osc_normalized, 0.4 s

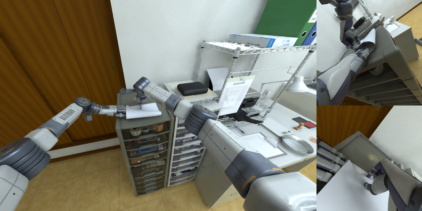R 772 -69 1065, 0 0 -100, 100 -1 0, 7, tips 14 31 124, 15 62 125, 6 43 75, -10 41 65, -22 39 59. L 720 85 1013, 6 -26 -96, -21 94 -27, 30, tips 55 -104 75, 27 -144 96, 3 -153 102, -18 -145 98, -40 -124 84. Base. Head -15 36. Camera 131 -23 1522, 78 -21 -58, -26 -97 0

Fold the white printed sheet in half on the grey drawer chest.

[-0.002, 0.000, 0.000, 0.000, 0.000, 0.000, 0.87, 0.000, 0.000, 0.000, 0.000, 0.000, 0.000, 0.000, 0.000, 0.000, 0.000, 0.000, 0.000, 0.000, 0.000, 0.000, -0.108, 0.270, 0.098, -0.003, 0.000, 0.119, 0.47, 0.000, 0.000, 0.000, 0.000, 0.000, 0.000, 0.000, 0.000, 0.000, 0.000, 0.000, 0.000, 0.000, 0.000, 0.000, 0.000, 0.000, 0.000, 0.000, 0.000]
